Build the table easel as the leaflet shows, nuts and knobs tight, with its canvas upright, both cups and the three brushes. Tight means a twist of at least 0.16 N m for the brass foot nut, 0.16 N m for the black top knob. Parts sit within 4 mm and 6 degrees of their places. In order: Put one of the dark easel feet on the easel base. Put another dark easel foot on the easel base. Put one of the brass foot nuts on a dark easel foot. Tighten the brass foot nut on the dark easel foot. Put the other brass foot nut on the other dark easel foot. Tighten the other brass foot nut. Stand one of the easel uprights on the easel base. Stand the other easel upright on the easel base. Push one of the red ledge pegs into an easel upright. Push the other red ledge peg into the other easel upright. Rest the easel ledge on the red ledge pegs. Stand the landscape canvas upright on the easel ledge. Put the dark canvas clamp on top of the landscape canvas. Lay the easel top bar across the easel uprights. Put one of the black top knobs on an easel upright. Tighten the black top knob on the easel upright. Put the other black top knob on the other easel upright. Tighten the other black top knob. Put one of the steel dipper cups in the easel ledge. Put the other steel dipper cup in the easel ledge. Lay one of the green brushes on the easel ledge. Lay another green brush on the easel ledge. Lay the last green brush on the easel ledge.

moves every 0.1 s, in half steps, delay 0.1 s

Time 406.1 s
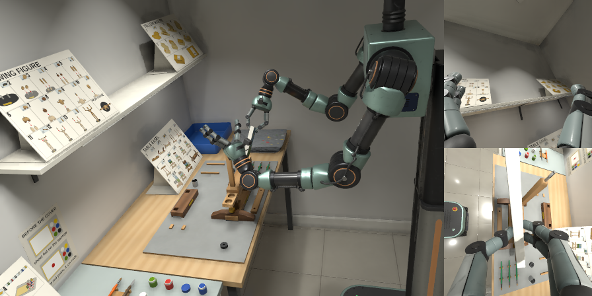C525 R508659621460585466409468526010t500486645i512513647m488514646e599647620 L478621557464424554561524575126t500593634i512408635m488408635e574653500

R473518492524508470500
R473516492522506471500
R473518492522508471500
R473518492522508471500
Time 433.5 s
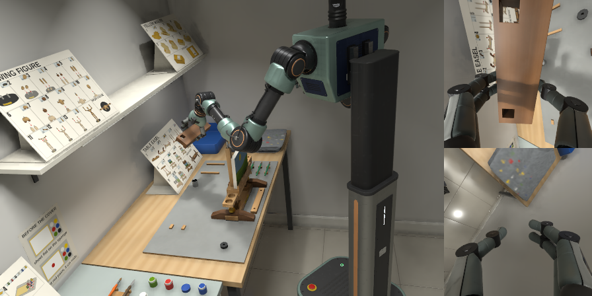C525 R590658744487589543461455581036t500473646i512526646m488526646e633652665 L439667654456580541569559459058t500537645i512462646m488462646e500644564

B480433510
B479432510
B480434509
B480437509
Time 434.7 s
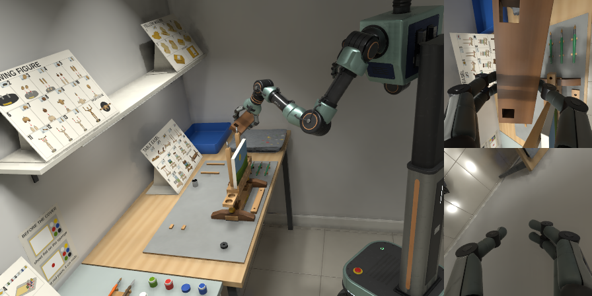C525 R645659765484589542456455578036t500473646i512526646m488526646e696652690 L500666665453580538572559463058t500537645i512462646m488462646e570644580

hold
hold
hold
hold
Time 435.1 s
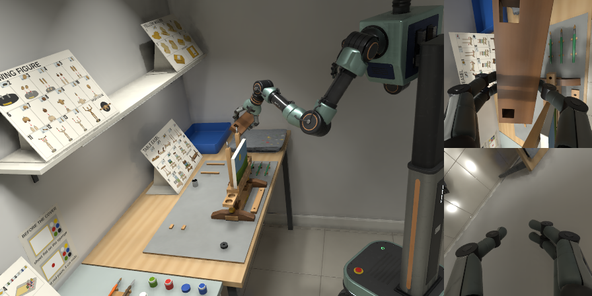C525 R644658764484589542456455578036t500473646i512526646m488526646e696652690 L499667664454580538572559463058t500537645i512462646m488462646e570644580

hold
L504468489499498498500
L497440477495498493500
L490416467494498492500
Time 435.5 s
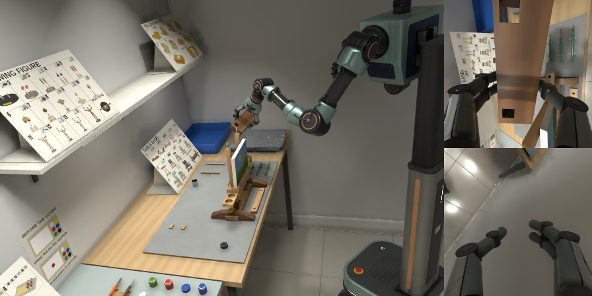C525 R645658764484589542456455578036t500473646i512526646m488526646e696653690 L500663663454581537573558463058t500537645i512462646m488462646e568644579

L490408461493496490500
L490406452493494488500
L490412446491494484500
L487428429487494480500
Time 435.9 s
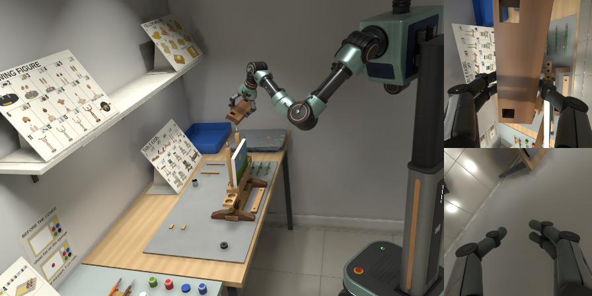C525 R644658764484589542456455578036t500473646i512526646m488526646e696652690 L497643653461587530579548463058t500537645i512462646m488462646e554629574

L481450417485492476500
L477476406483490475500
L475498402482490473500
L477516401482490473500
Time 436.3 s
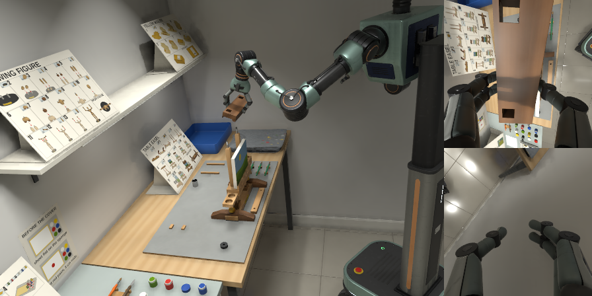C525 R644658764484589542456455578036t500473646i512526646m488526646e696652690 L492638634477596517589528463058t500537645i512462646m488462646e547615565

L479524405484490474500
L479526407483490475500
L479528411483490475500
L486534436488492481500
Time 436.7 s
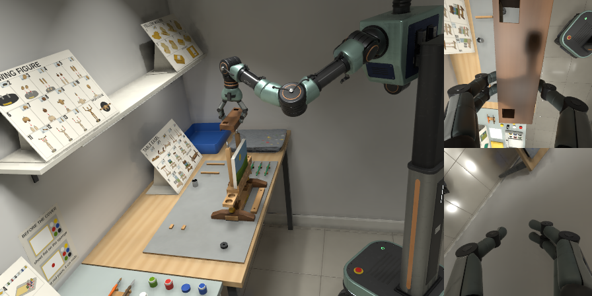C525 R644658764484589542456455578036t500473646i512526646m488526646e696652690 L487644614495600504595506468058t500537645i512462646m488462646e546609560

L495536463492496491500
L502522484
L505504496
L506496499500500500500
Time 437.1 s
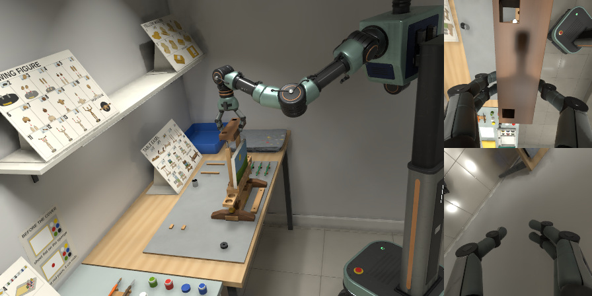C525 R644658764484589542456455578036t500473646i512526646m488526646e696652690 L486650609500600500595500470058t500537645i512462646m488462646e547610561

hold
hold
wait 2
L503504497504500498500
L505516496506498499500
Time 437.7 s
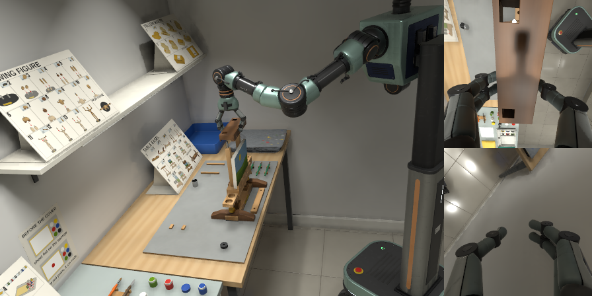C525 R644658764484589542456455578036t500473646i512526646m488526646e696652690 L486650609500600500595500470058t500537645i512462646m488462646e547611561

L507526495
L506532498502500499500
L504534500
L504532500
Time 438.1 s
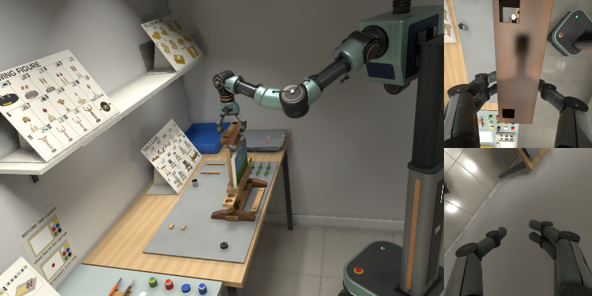C525 R644658764484589542456455578036t500473646i512526646m488526646e696652690 L486656609501600503596500470058t500537645i512462646m488462646e548612559

L504518498
L504504498
hold
hold
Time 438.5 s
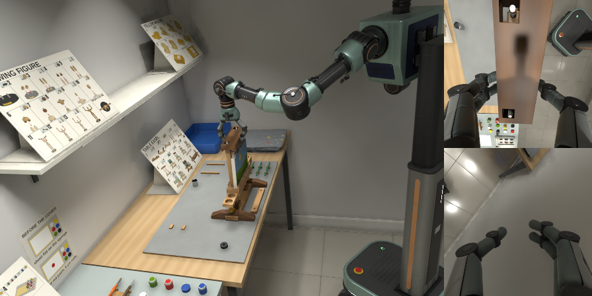C525 R644658764484589542456455578036t500473646i512526646m488526646e696652690 L486660609501600503595500470058t500537645i512462646m488462646e548613559

hold
hold
L504494500
L504494500
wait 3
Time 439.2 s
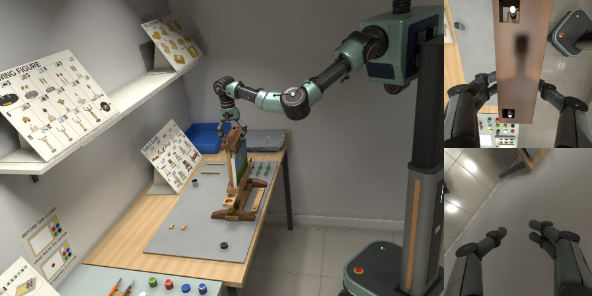C525 R644658764484589542456455578036t500473646i512526646m488526646e696652690 L486660609501600503595500470058t500537645i512462646m488462646e548613559

L504500498
L504504498
L504506500
L504506500
L506506499
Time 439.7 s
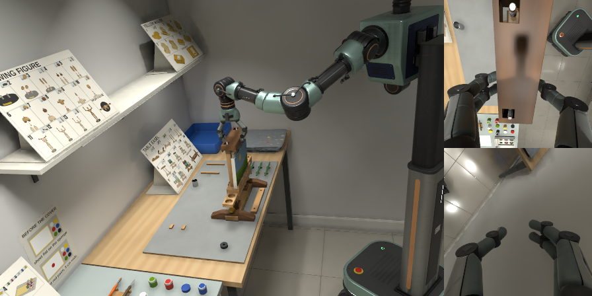C525 R644658764484589542456455578036t500473646i512526646m488526646e696652690 L486661609501600503595500470058t500537645i512462646m488462646e549614560

L506506498
L504506498
L504508498
L504506500
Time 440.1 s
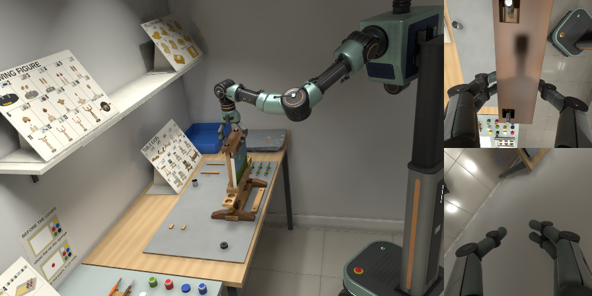C525 R644658764484589542456455578036t500473646i512526646m488526646e696652690 L486664609501600503596500470058t500537645i512462646m488462646e549615560

L504506500
L504506500
L506506498
L506506498
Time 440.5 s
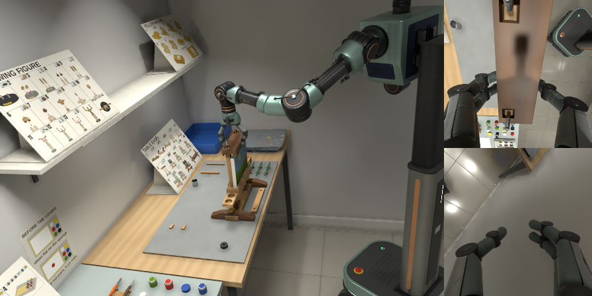C525 R644658764484589542456455578036t500473646i512526646m488526646e696652690 L486666609501600503595500470058t500537645i512462646m488462646e550616560

L504506498
L504508500
L504506500
L504506500
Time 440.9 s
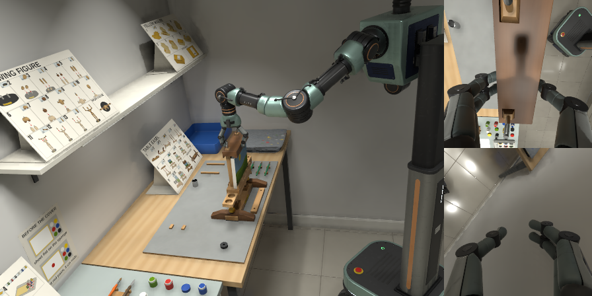C525 R644658764484589542456455578036t500473646i512526646m488526646e696652690 L486669609501600503595500470058t500537645i512462646m488462646e550617560

L504506498
L504506498
L504506500
L504502500
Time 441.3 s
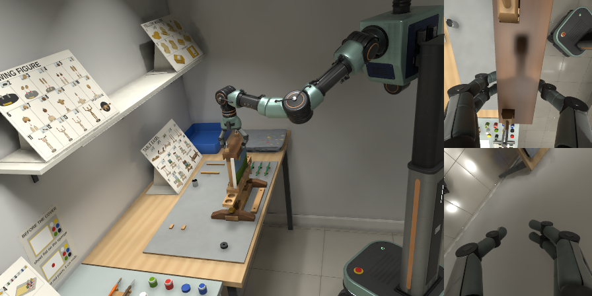C525 R644658764484589542456455578036t500473646i512526646m488526646e696652690 L486671609501600503595500470058t500537645i512462646m488462646e551618561

L504500500502500499500
hold
hold
hold
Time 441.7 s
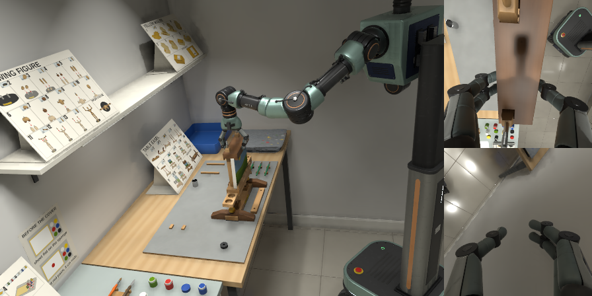C525 R644658764484589542456455578036t500473646i512526646m488526646e696652690 L486671609501600503595500470058t500537645i512462646m488462646e550618561

hold
hold
L504496498
hold
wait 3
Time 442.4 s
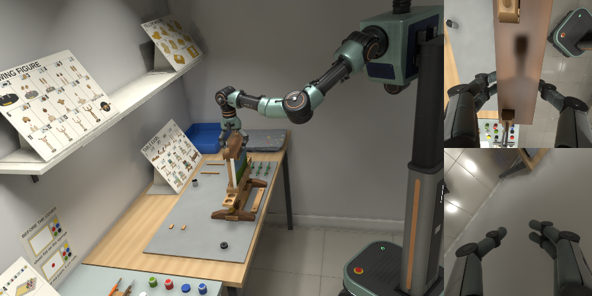C525 R644658764484589542456455578036t500473646i512526646m488526646e696652690 L486671609502600503595500470058t500537645i512462646m488462646e550618561

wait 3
Lt500476494i500519496m500519497
Lt500489498i500509499m500509499
Lt500501500i500500501m500500501
Lt500502500i500498500m500498500
Lt500502500i500497500m500497500
Lt500503500i500496500m500496500
Lt500508500i500492500m500492500
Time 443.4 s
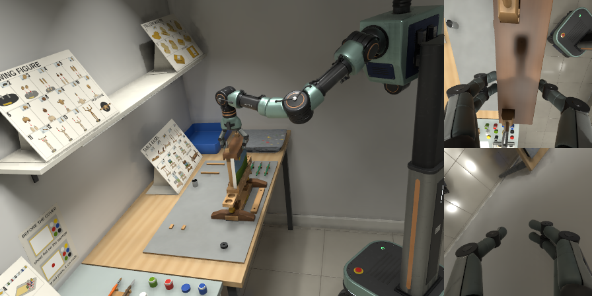C525 R644658764484589542456455578036t500473646i512526646m488526646e696652690 L486671609502600504595500470063t500540645i512460647m488460647e550618561

Li500494500m500494500
hold
hold
hold
L504484498
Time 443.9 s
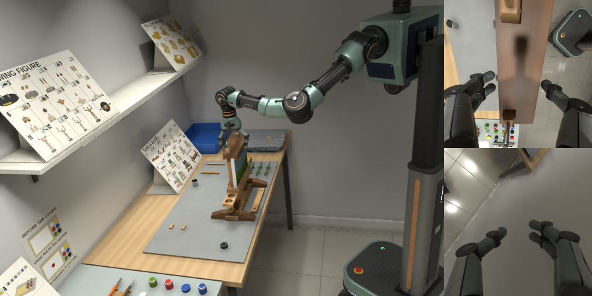C525 R644658764484589542456455578036t500473646i512526646m488526646e696652690 L486671609502600504595500470077t500548645i512454647m488454647e550618561

L504462498t500498500i500501500m500501500
L510440513504498500500
L518426531509496501500t500491500i500505500m500506500
L531434556516494497500t500496500i500504500m500504500
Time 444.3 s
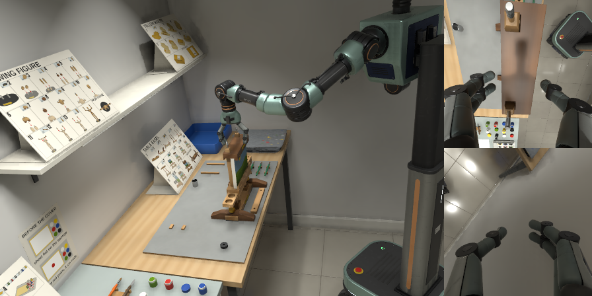C525 R644658764484589542456455578036t500473646i512526646m488526646e696652690 L487663611502600506596500471075t500546645i512454647m488454647e549615559

L540452577524490496500t500493500i500505500m500505500
L548470591528490494500t500501500i500501500m500501500
L549474592528490494500
L553492584525490493500
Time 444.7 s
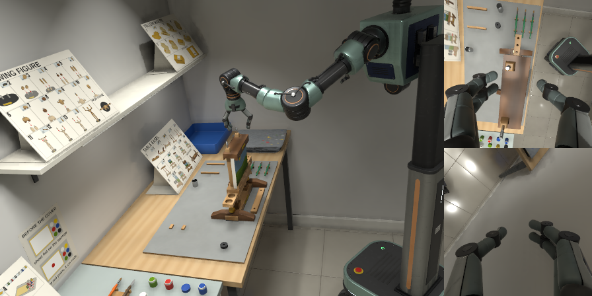C525 R644658764484589542456455578036t500473646i512526646m488526646e696652690 L495653628503597522597502477065t500541645i512458647m488459647e549614560

L561520570521492493500
L566550548512494493500
L567570523503498492500
L566584511501500491500
